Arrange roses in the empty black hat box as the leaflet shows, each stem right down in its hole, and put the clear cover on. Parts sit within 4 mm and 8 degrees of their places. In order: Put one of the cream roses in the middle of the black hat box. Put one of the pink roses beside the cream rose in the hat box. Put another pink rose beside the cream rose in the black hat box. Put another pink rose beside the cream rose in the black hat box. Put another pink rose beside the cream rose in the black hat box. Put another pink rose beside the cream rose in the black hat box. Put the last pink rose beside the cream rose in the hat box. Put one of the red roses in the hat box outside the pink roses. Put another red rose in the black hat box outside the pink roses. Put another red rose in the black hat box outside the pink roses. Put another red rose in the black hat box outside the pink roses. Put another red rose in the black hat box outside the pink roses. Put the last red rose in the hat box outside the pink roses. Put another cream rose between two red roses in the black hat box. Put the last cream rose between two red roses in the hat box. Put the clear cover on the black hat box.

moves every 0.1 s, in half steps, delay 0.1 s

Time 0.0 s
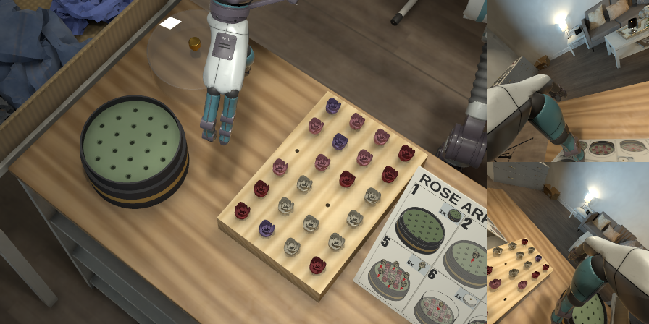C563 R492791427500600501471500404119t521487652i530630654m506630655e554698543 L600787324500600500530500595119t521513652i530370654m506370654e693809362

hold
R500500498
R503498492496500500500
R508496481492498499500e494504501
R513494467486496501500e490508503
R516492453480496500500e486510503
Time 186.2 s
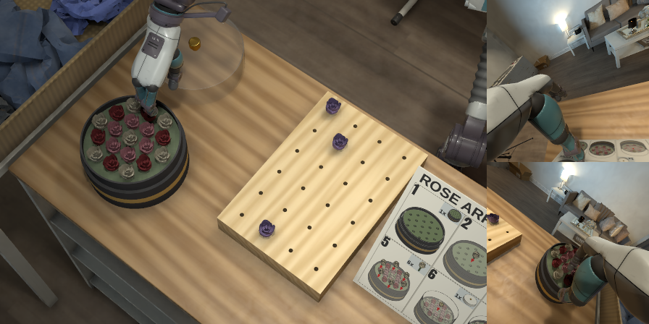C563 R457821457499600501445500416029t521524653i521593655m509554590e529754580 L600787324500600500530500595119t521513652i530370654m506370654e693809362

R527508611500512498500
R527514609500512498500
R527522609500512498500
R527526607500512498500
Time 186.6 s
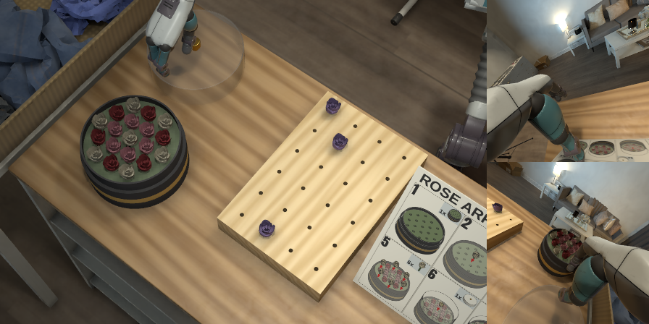C563 R463822479499600500438500421028t521524653i522592655m509554592e545748594 L600787324500600500530500595119t521513652i530370654m506370654e693809362

R524532596502510500500
R519532580502508500500
R510526545e528508522
R503516516500502498500
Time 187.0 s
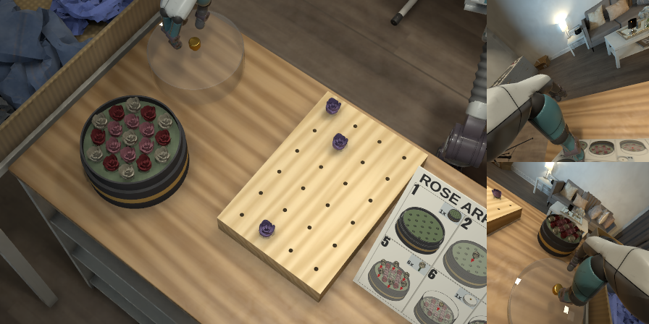C563 R468828497499600500433500426028t521524653i522592655m509554592e556748602 L600787324500600500530500595119t521513652i530370654m506370654e693809362

R498510500
R498506500
hold
hold
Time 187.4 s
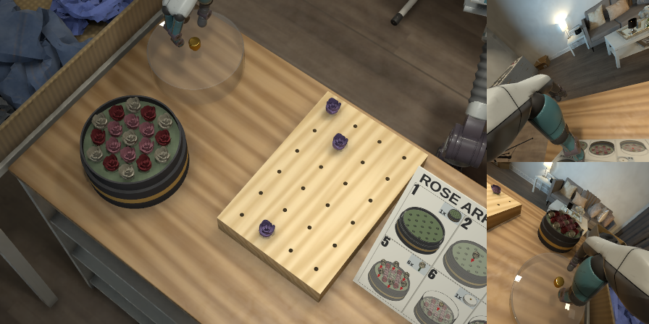C563 R467830498500600500433500426028t521524653i522592655m509554592e555749602 L600787324500600500530500595119t521513652i530370654m506370654e693809362

hold
hold
R502520498t500502500i501496500
R504538496t500505500i501493500
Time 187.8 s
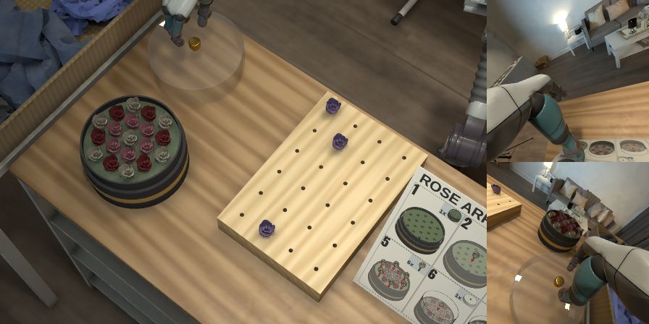C563 R468831498500600500433500426027t521525653i522591655m509554592e555749602 L600787324500600500530500595119t521513652i530370654m506370654e693809362

R502544496t500505500i501493500
R500534498t500505500i501493500
R500520500t500504500i501493500
R502510500t500504500i501493500m500500501
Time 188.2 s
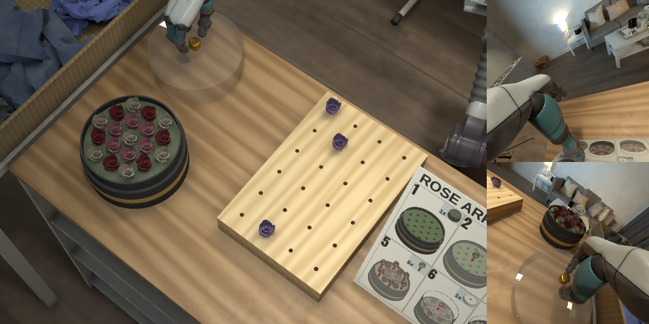C563 R468838497500600500433500426017t522531653i523582655m509554592e553749601 L600787324500600500530500595119t521513652i530370654m506370654e693809362

Rt499505500i500493500
Rt500505500i500498500
R500500500t500505500i500499499
Rt500504499i501494499
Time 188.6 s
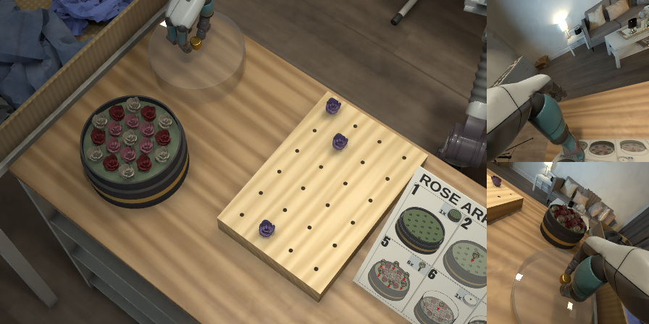C563 R468839497500600500433500426010t521535654i524578655m509554593e553749601 L600787324500600500530500595119t521513652i530370654m506370654e693809362

Rt501510497i502486496m500500497
Rt501516495i503480494m500499496
Rt501519494i503480493m500499496
Rt502520494m500500496
Ri504480493m500500496
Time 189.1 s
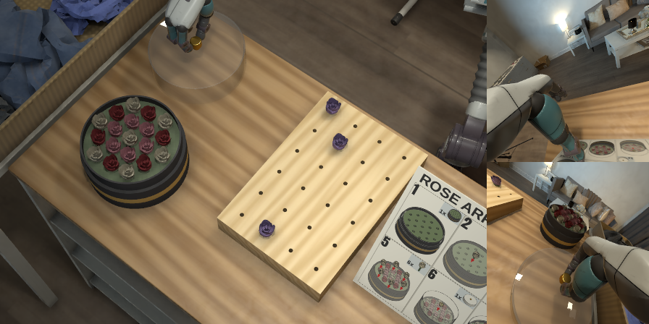C563 R468839497500600500433500426008t521536653i524575655m509553589e553749601 L600787324500600500530500595119t521513652i530370654m506370654e693809362

R500488500t502520494m500500496
R500470500i504479493m500500496
R500442500t502521494m500500496
R500416500i502478492m500500496
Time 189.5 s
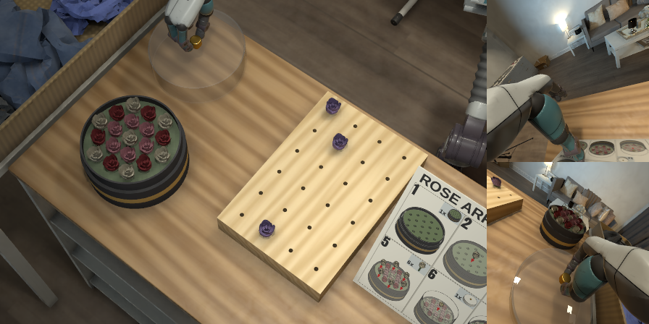C563 R468835497500600500433500426007t521536653i526575655m509554584e555748601 L600787324500600500530500595119t521513652i530370654m506370654e693809362

R496398496m500501497
R493388485
R483396464i503479492m500502498
R471412439
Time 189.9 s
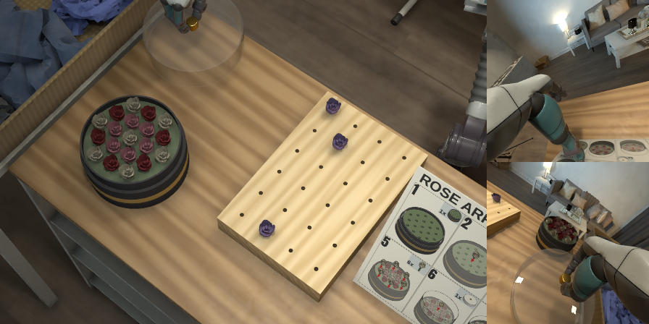C563 R467815496499600500433500426008t521536653i524575655m509555580e556745601 L600787324500600500530500595119t521513652i530370654m506370654e693809362

R459440416
R450470401
R449490393
R449498393
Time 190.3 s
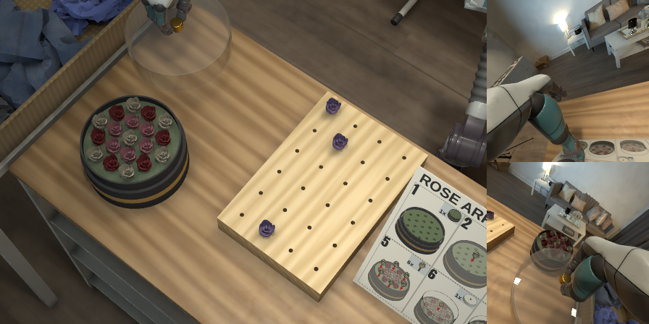C563 R459805479500600501433501426009t521536653i524575655m509556579e541743587 L600787324500600500530500595119t521513652i530370654m506370654e693809362

R449498393
R449498393
R449500393
R449500393t504521494
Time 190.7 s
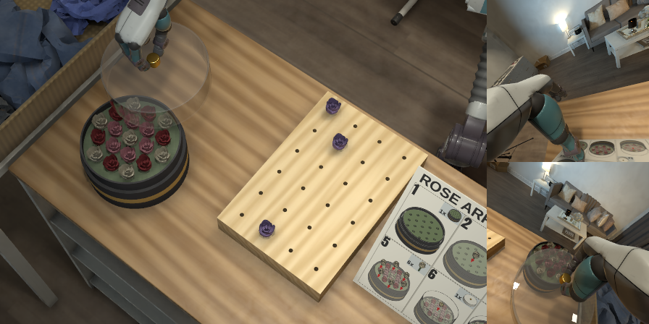C563 R449805457501600501433501426009t521536653i524575655m509556579e525747570 L600787324500600500530500595119t521513652i530370654m506370654e693809362

R450500399
R455498412
R469500437
R485502469
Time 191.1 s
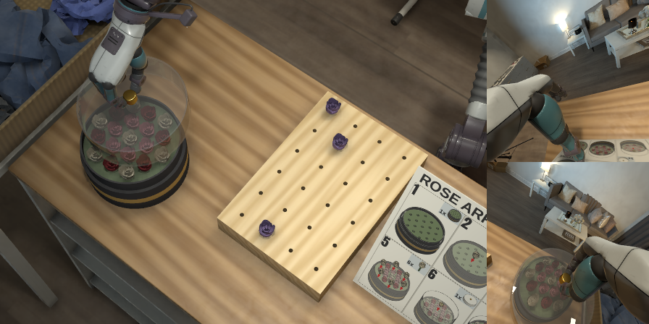C563 R439805438501600501433501426009t521536653i524574655m509556579e513755555 L600787324500600500530500595119t521513652i530370654m506370654e693809362

R497504492
R502502502
hold
hold
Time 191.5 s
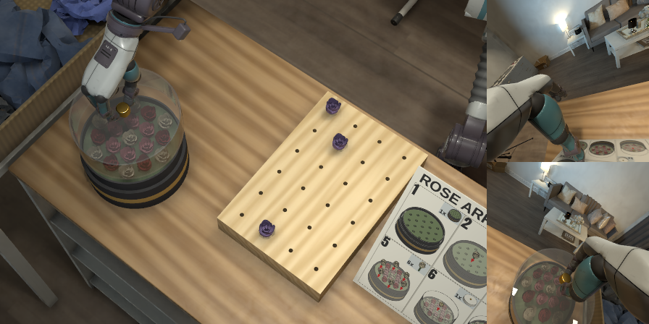C563 R438806436500600501433500426009t521536653i524574655m509556579e513756555 L600787324500600500530500595119t521513652i530370654m506370654e693809362

hold
R498506498
R498514498
R498526498
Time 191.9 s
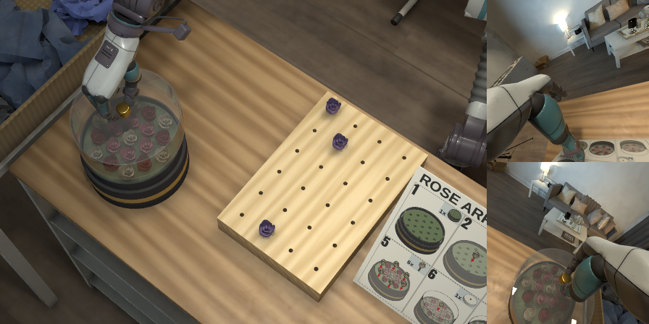C563 R438807436500600500433500426009t521536653i524574655m509556579e512756554 L600787324500600500530500595119t521513652i530370654m506370654e693809362

R500532500
R500536500
R500536500
R500532500
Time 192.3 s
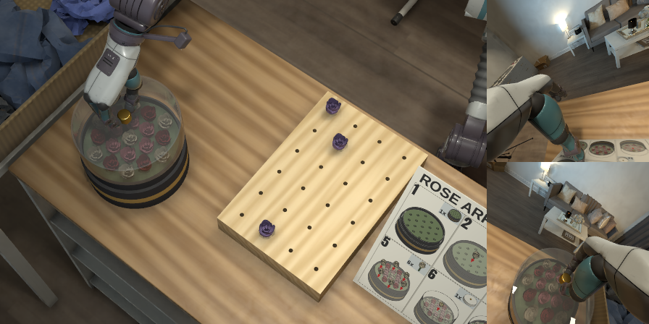C563 R438814436500600500433500426009t522536653i524574655m509556579e512758555 L600787324500600500530500595119t521513652i530370654m506370654e693809362

R502528500
R502518500
R502512500
hold
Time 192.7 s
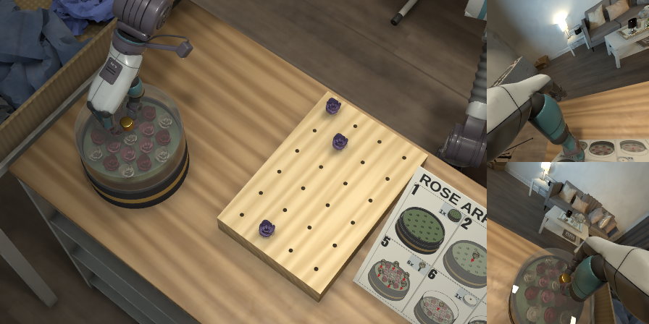C563 R438820436500600500433500426009t522536653i524574655m509556579e512758555 L600787324500600500530500595119t521513652i530370654m506370654e693809362

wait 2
R500500500
R500504500
R500510500
hold
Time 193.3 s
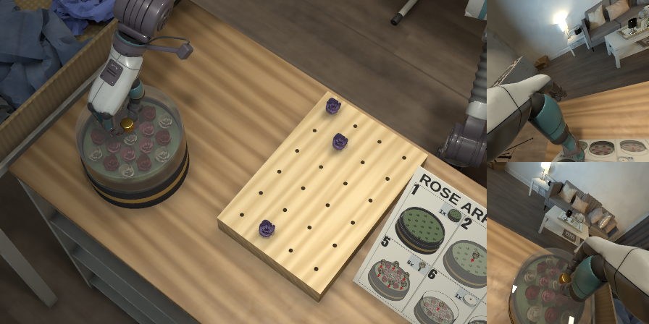C563 R438820436499600500433500426009t522536653i524574655m509556579e512759555 L600787324500600500530500595119t521513652i530370654m506370654e693809362

R500498500
hold
hold
hold
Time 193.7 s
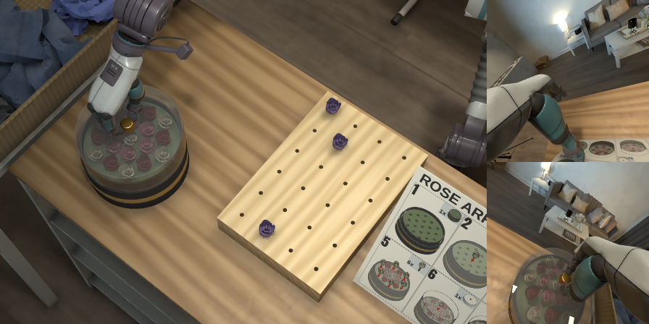C563 R438820436500600500433500426009t522536653i524574655m509556579e512759555 L600787324500600500530500595119t521513652i530370654m506370654e693809362

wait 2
Rt502511497i502490497
Rt500501500i500500501
Rt500499500i500501500
hold
Rt500499500i500500499
Ri499500500
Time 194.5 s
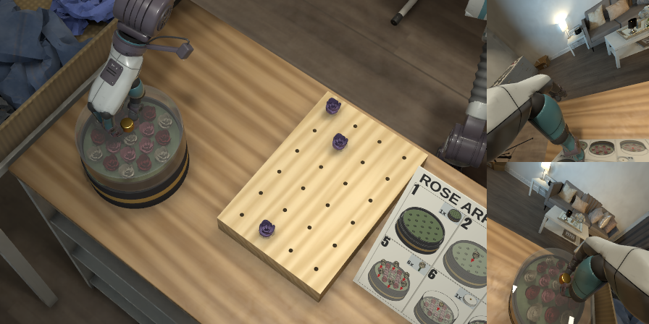C563 R438820436500600500433500426012t521534653i524577655m509556579e512759554 L600787324500600500530500595119t521513652i530370654m506370654e693809362

Rt500496500i499505500m500500501
R500496500t500492499i498511499m500500502
R500476500t500490499i498512499m500498508
R502450502t500492500i499510500m500499505
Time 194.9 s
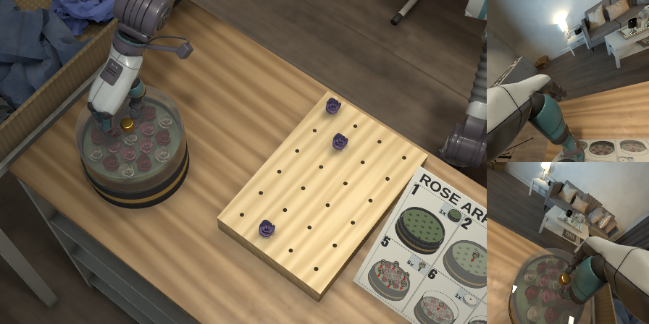C563 R438819435500600500433500426024t521526653i522587654m509555582e512758554 L600787324500600500530500595119t521513652i530370654m506370654e693809362

R509418507t500497500m500499509
R523398510m500500507
R543394518t500501500m500500506
R558404523
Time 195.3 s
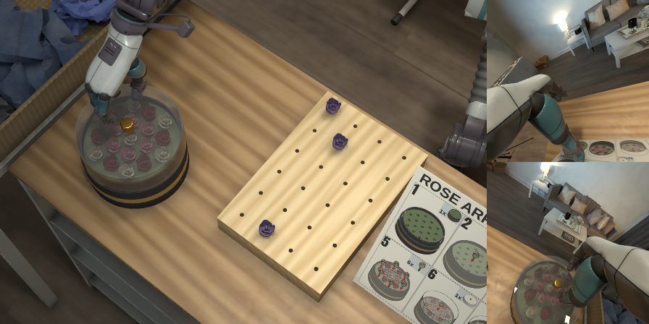C563 R442801437499600500433500426029t521523653i522592655m509554591e515753557 L600787324500600500530500595119t521513652i530370654m506370654e693809362

R556424525
R546446520m500500501
R527474512
R510492505
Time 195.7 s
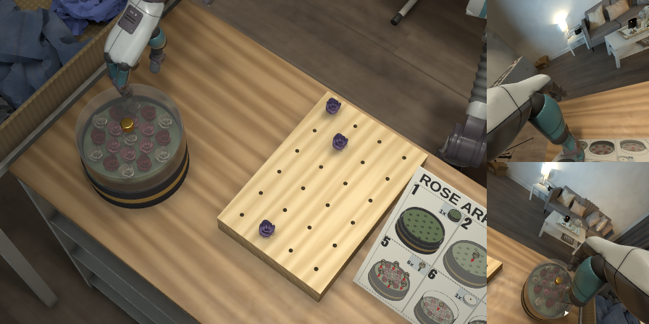C563 R452788441499600500433499426029t521524653i522592655m509554593e521747563 L600787324500600500530500595119t521513652i530370654m506370654e693809362

hold
hold
hold
hold
hold
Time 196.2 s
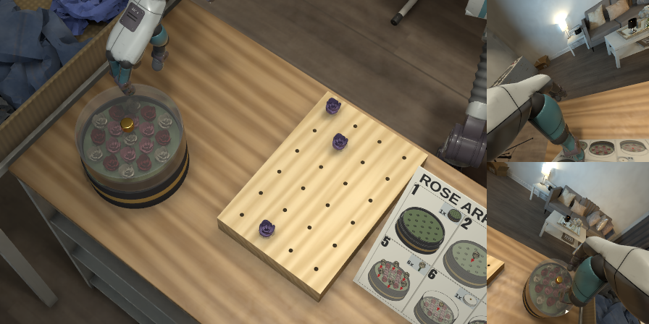C563 R452789441500600501433500426029t521524653i522592655m509554593e521747563 L600787324500600500530500595119t521513652i530370654m506370654e693809362

hold
hold
hold
hold
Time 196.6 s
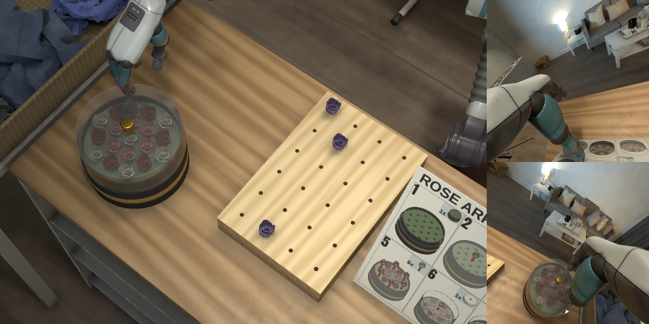C563 R452789441500600501433500426029t521524653i522592655m509554593e521747563 L600787324500600500530500595119t521513652i530370654m506370654e693809362

hold
hold
hold
hold
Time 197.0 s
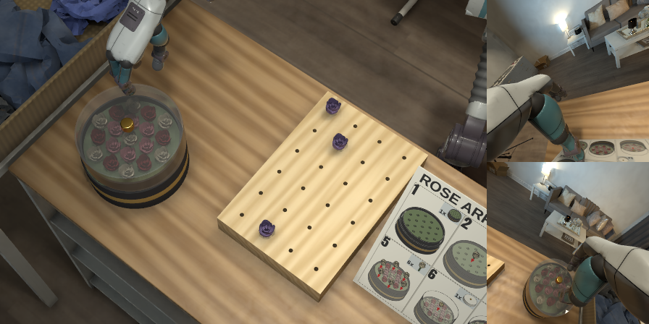C563 R452789441500600501433500426029t521524653i522592655m509554593e521747563 L600787324500600500530500595119t521513652i530370654m506370654e693809362

done
